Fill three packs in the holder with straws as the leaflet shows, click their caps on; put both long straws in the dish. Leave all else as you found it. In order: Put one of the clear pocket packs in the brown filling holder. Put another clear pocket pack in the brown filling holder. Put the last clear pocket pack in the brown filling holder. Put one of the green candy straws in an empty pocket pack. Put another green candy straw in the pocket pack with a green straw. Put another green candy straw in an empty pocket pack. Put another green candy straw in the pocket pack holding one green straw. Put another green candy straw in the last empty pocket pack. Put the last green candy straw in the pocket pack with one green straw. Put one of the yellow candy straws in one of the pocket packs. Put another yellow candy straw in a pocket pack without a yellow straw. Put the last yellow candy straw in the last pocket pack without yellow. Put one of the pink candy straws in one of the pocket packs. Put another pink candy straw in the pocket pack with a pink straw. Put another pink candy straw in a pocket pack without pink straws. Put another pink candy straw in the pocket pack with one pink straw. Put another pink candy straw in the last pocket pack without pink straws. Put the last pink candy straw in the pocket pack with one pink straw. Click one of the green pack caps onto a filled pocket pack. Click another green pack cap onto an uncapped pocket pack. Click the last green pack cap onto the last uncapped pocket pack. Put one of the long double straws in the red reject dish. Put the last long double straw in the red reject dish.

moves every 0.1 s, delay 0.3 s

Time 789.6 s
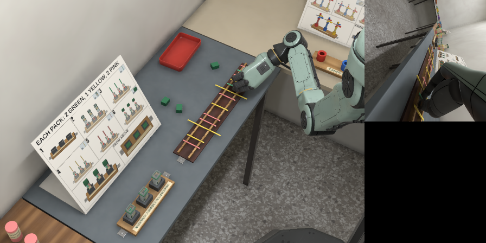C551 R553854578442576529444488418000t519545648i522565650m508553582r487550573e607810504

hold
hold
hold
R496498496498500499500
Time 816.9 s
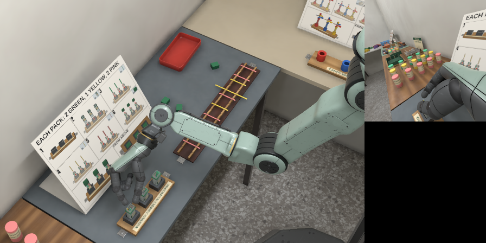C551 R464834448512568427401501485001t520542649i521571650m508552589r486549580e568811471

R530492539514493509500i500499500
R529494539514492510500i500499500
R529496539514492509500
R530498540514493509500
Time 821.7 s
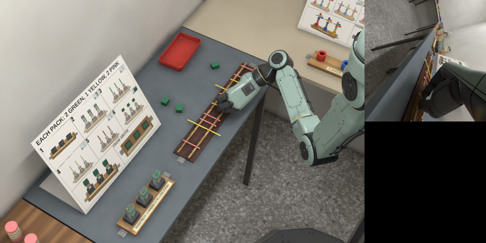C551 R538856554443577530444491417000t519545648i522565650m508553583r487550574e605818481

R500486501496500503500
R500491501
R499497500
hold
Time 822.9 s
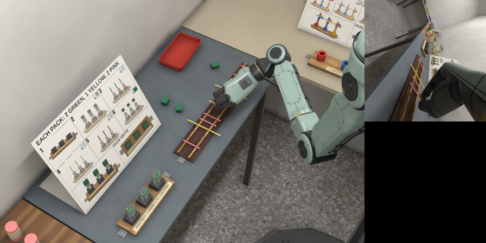C551 R534848549446581521441481422000t518545648i522564650m508553582r487550574e604818483

R474489472486506490500
R473489472486506490500
R474489471486506490500
R474490471487506491500
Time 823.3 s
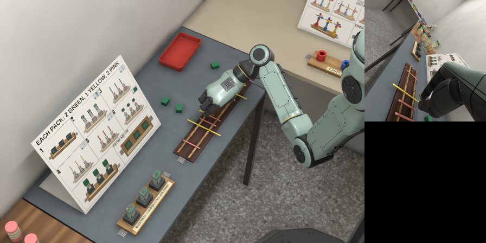C551 R523843536461592509430477432000t518545648i522564650m508553582r487550574e600818481

R473491471487506491500
R473491471486505490500
R474491471486505490500
R474491472486506491500
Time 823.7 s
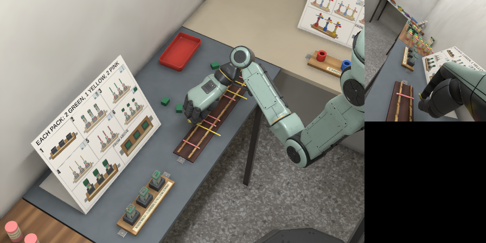C551 R512839522476597492421476444000t518545648i522564650m508553582r487550574e595817481

R474491472487507491500
R474492471487506490500
R474492471486506490500
R474492473486506490500
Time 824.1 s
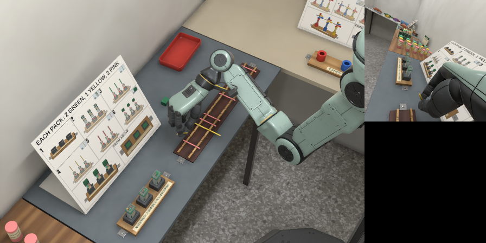C551 R501835509490596473413479456000t518545648i522564650m508553582r487550574e587815483

R474493473487506491500
R475494471487507491500
R475494471486507490500
R474494471486506490500
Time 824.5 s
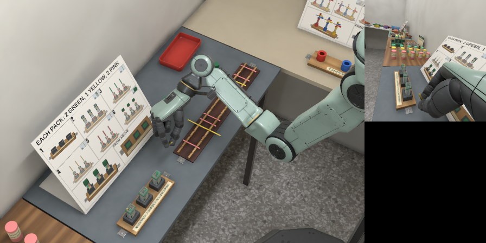C551 R490831495503589455406486468000t518545648i522564650m508553582r487550574e579813483

R474495472487506491500
R476495473488506491500
R480496476489506492500
R486497483492504495500
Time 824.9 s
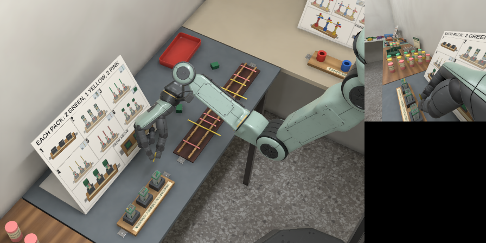C551 R479828481511577437402496478000t518545648i522564650m508553582r487550574e572810483

R491498490495503497500
R496499496
R499500499
hold
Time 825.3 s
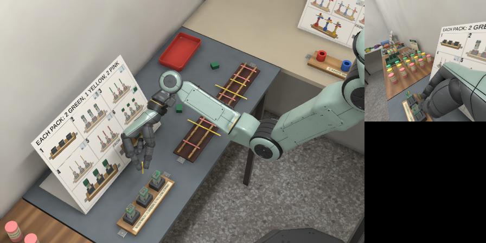C551 R471826472514565426401504485000t518545648i522564650m508553582r487550574e567808481

hold
R501501494
R502501487
R503503478
R503505474
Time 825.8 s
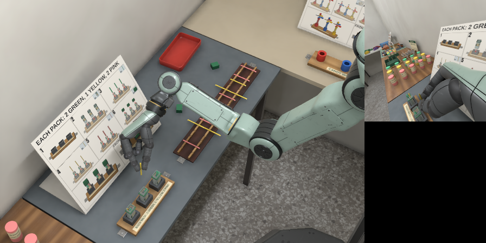C551 R470826471514565425401505486000t518545648i522564650m508553582r487550574e566808481

R502510481
R501514492
R501516498
R500516500
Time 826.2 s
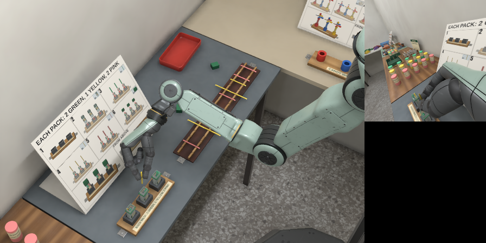C551 R471827462514565425401505486000t518545648i522564650m508553582r487550574e569810477

R500514500
R501511500t501503499i501497499
R500507500t500501500i500499500
R500503500t500499500i500501500
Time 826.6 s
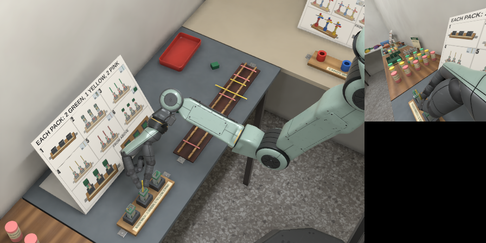C551 R472834460514564425401505486000t518545648i522564650m508553582r487550574e571811475

hold
Rt500499500i500501500
Rt500499500i500501500
Rt500497500i499503500
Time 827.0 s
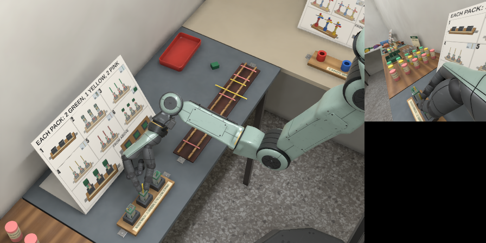C551 R472837460514564425401505486000t518544649i522565651m508553582r487550574e571812475

Rt501496500i499506500m500500502r500500502
Rt501497500m500500505r500499504
Rt501500500m500499504r500499504
R500499500m500499504r500499503
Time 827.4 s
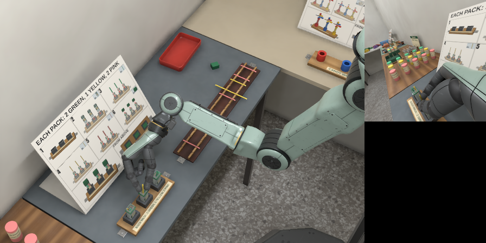C551 R472837460514565425401505486000t518542649i522566651m508553582r487550574e571812475

R501494502m500500503r500500502
R503489505501499501500t500502500i500498500r500500502
R512490517505497504500t501503500i501495499r500500501
R521494529509495507500t501504499i501494498m500500497r500500497
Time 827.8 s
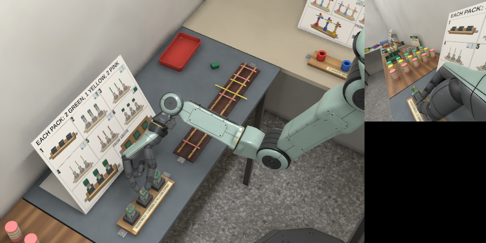C551 R472837460514565425401505486002t519541649i521572651m508552587r487548578e571812475

R527496537512495508500t500501500i500500499m499500500r500500501
R530497540513494509500i500503500r500500501
R531497541513493509500i499503501m500500502
R530498542513493508500t500499500i500501501
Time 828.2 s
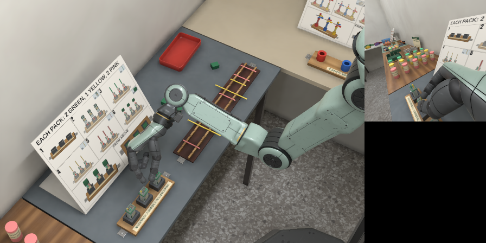C551 R477834468512571430402500483000t520544648i522567650m508552589r487548579e574812477

R530499543513493509500
R531500542513493509500
R532502542513493508500
R531503542514493508500
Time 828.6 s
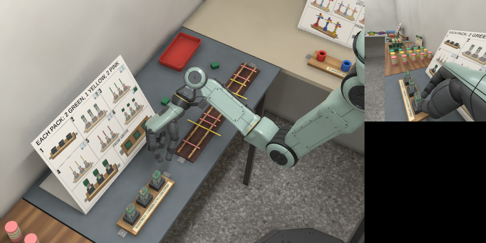C551 R490833486506584447404491473000t520543649i521570650m508552589r487548580e580814480

R531504542514493509500
R531504542513493509500
R531505542513493508500
R531505542514493508500
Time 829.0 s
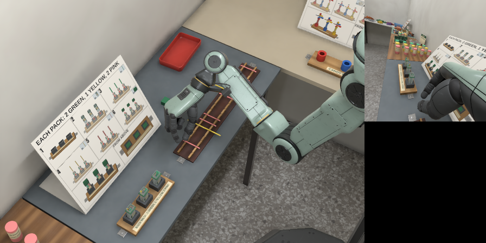C551 R503834506498594465409484462000t520543648i522569650m508552590r487548580e586815483

R531506542514493509500
R531506542513493509500
R532507542513494509500
R532508542514494508500
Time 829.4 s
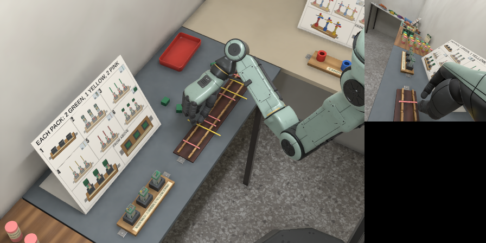C551 R516836525487598484416480449000t520543648i522569650m508552590r487548580e591815487

R531509541514494508500
R530510541514493509500
R531511541514493509500
R531512542514494508500
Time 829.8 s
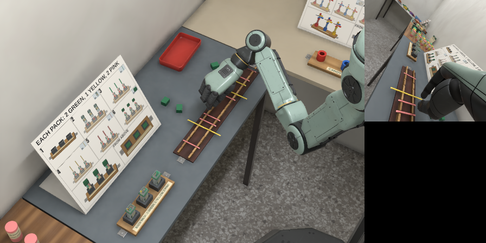C551 R530839544473596501424480438000t520543648i522569650m508552590r487548580e597814491

R531513542514494508500
R531513541513494509500
R529512538512495508500
R525511534511496507500
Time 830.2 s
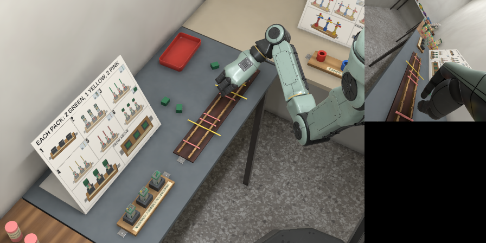C551 R543844563459589517434483427000t520543648i522569650m508552590r487548580e602812497

R517510523508497504500
R509508512505499502500
R503505504503500500500
hold
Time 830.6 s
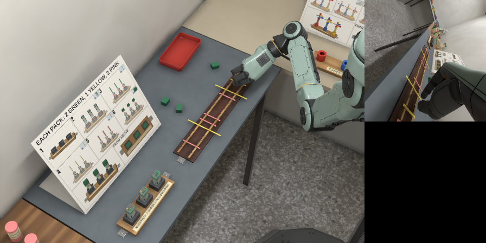C551 R555849580445579528443488419000t520543648i522569650m508552590r487548580e607808507

hold
hold
R499505501
R499511501
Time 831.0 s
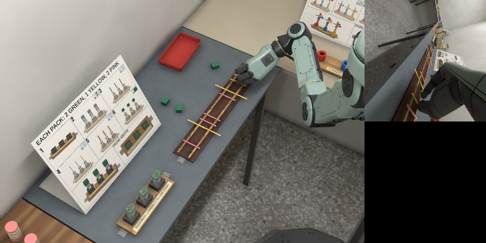C551 R557851584443576531444491418000t520543648i522569650m508552590r487548580e608807508

R500512500
R500510500t500501500i500498500
R499506499t500502499i500498499
R499503499t500504499i500496499m500500497r500500497
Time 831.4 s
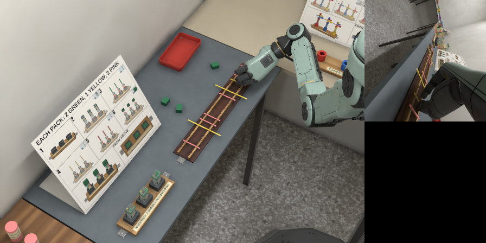C551 R557853584444577531444491418000t520543648i522569650m508552590r487548580e608807509

Rm500500496r500500496
R500501500m500500496
Rm500500497r500501497
Rm500500497
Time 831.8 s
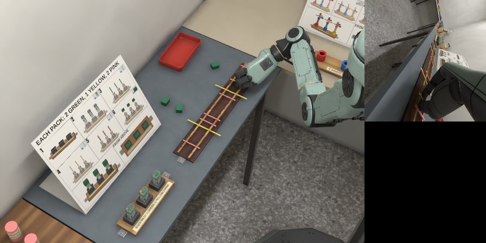C551 R557856584443576531444492418000t518544648i522567650m508552589r487548579e608807508

Rr500501498
Ri500498499
hold
hold
hold
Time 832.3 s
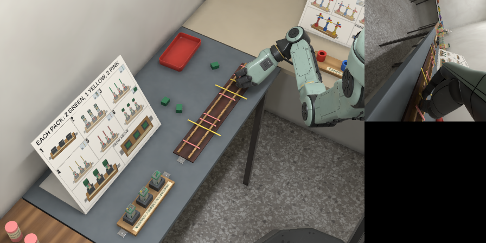C551 R557856584443576531444492418000t518546648i522566650m508552583r487550574e608807508

R501494500498500501500
R501488501496500503500
R501485502495500503500
R501486501496500503500
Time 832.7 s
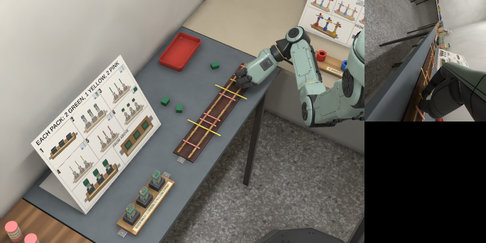C551 R557856584443576531444492418000t518546648i522566649m508552583r487550573e608807508

R500491501498500502500
R500497500
hold
hold
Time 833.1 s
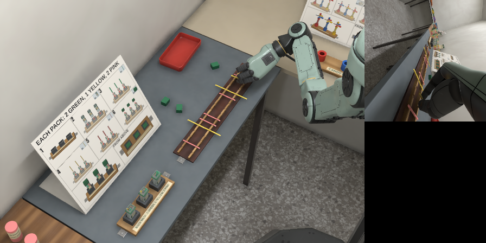C551 R557850584440576526444484418000t519545648i522566649m508552583r487550573e609806511

R496498495498500499500
R491496490496501497500m500500499
R484494482493503494500
R478491474490505492500
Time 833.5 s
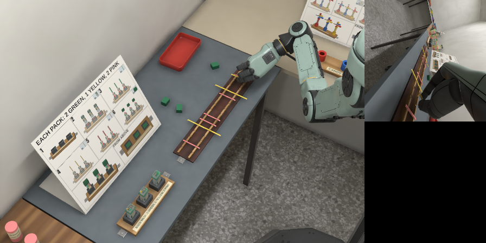C551 R557850584440576525444483419000t519545648i522566649m508552583r487550573e609805511

R473489468488505491500t500502500
R471489466487505490500
R470489466487506490500
R470489466487506491500
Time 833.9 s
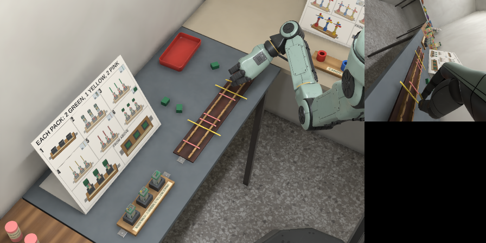C551 R549847574449584519438480424000t519545648i522566649m508552582r487550573e606808506

R471489466486506491500
R471489466486506490500
R470490465486505490500
R469491465486505490500
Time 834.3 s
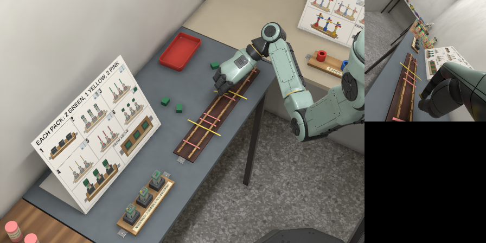C551 R537842559465593505428476435000t519546648i522566649m508552582r487550573e600811499

R470491466486506491500
R470491466486506491500
R471492466486506490500
R471491466486506490500
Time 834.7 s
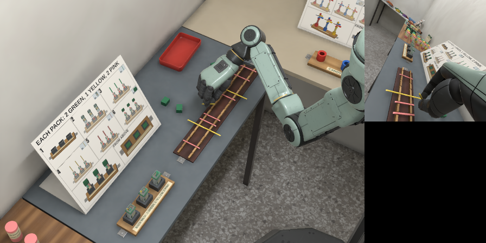C551 R524838542480597487419477447000t519546648i522566649m508552582r487550573e593812496

R471492466487506491500
R470492466487506491500
R471493466486506490500
R471493467486506490500
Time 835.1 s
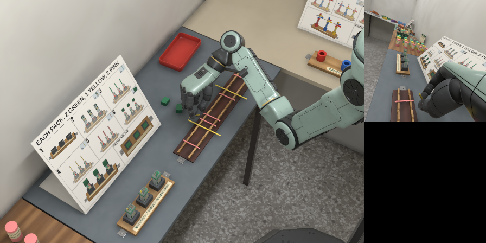C551 R511834526494595469411481459000t519546648i522566649m508552582r487550573e587812493

R471493467487507491500
R471494466487507490500
R471495465486506490500
R471495466486506491500
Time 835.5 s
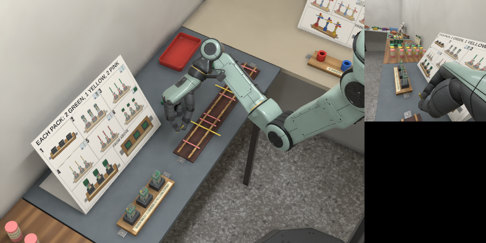C551 R499830510505586450405488471000t519546648i522566649m508552582r487550573e580810491

R473495469488506491500
R477496472490506492500
R483497479492504495500
R490497487495503497500
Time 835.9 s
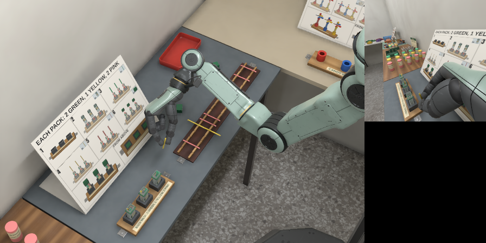C551 R486828494512573433402499481000t519546648i522566649m508552582r487550573e573809489

R496498495
R499500499
hold
hold
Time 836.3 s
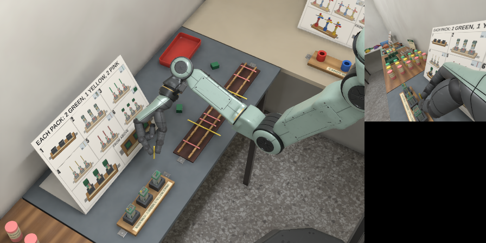C551 R480826486514565425401505486000t519546648i522566649m508552582r487550573e570808487

R501501494499500500500
R502502487
R504503480
R505506477500500499500i500499500
R503510483
